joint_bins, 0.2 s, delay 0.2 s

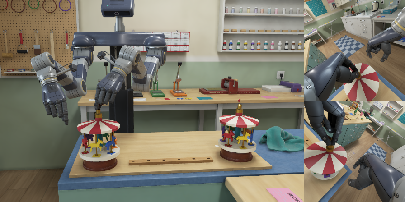R joints 2 66 14 49 12 -86 -26, 694 -198 195, -5 16 -98, 94 34 1, 23, tips 15 20 125, 16 73 125, 6 44 74, -10 40 66, -21 39 59. L joints -20 72 6 44 12 -75 5, 685 -76 241, -6 -34 -94, -95 32 -6, 0, tips 15 -41 124, 17 -53 126, 6 -44 69, -10 -41 61, -22 -40 56. Torso joints 632. Base. Camera 1675 21 470, -97 10 -21, 10 99 1

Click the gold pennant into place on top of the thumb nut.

128 128 128 129 128 128 128 62 128 128 128 128 128 128 128 128 128 128 128 128 128 128 128 128 131 128 127 128 126 129 0 128 128 128 128 128 128 128 128 128 128 128 128 128 128 128 128 128 128 128
